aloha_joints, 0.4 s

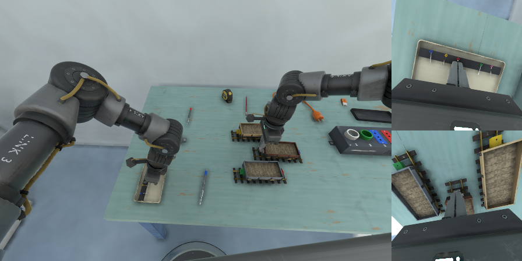R joints 95 42 -120 99 -63 0 -114, 512 -336 897, 0 1 -100, 98 -19 0, 1. L joints 90 -4 -131 99 -72 -5 94, 440 145 841, 6 38 -92, 99 -15 0, 1. Torso joints 792. Base. Head -6 50. Camera 127 -8 1484, 64 -7 -76, -11 -99 0
[1.574, -0.065, -2.284, 1.730, -1.256, -0.082, 1.647, 0.01, 1.656, 0.730, -2.090, 1.722, -1.099, 0.000, -1.981, 0.01, 0.792, 0.000, 0.000, 0.000, -0.109, 0.870]

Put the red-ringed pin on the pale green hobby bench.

[1.574, -0.065, -2.284, 1.730, -1.256, -0.083, 1.646, 0.00, 1.645, 0.728, -2.091, 1.713, -1.091, -0.005, -1.987, 0.04, 0.792, 0.000, 0.000, 0.000, -0.108, 0.870]
